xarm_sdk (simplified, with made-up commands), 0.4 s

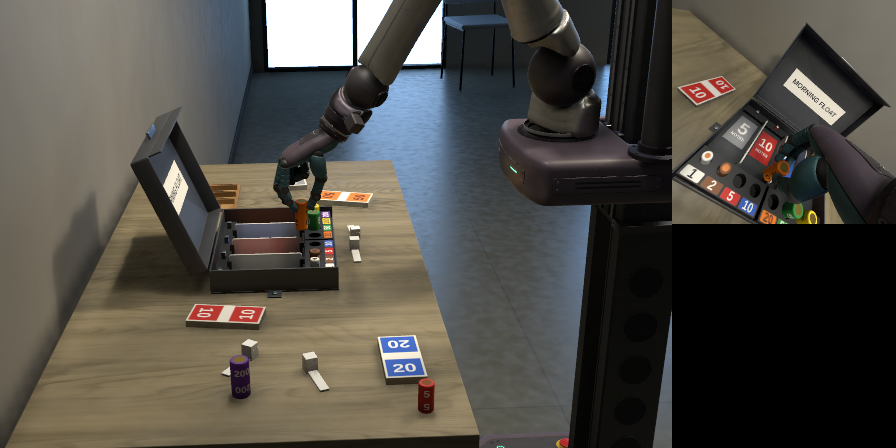R 520 24 115, 2 0 -100, 100 0 2, 14, tips 15 32 124, 24 61 125, 6 62 125, -10 43 56, -22 42 51. Base. Camera 529 1523 671, -4 -93 -37, -100 5 -1
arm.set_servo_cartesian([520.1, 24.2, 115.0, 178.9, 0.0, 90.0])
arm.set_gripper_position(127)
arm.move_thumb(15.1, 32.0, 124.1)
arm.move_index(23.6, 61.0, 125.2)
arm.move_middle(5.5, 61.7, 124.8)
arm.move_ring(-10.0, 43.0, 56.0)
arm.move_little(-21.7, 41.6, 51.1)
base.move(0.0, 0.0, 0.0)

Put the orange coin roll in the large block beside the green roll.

arm.set_servo_cartesian([497.9, -21.0, 90.5, 179.1, 0.0, 90.0])
arm.set_gripper_position(0)
arm.move_thumb(16.3, 45.1, 120.1)
arm.move_index(23.1, 54.8, 123.1)
arm.move_middle(5.8, 55.7, 122.5)
arm.move_ring(-10.1, 42.7, 55.9)
arm.move_little(-21.3, 41.2, 51.5)
base.move(-0.2, 0.1, 0.0)
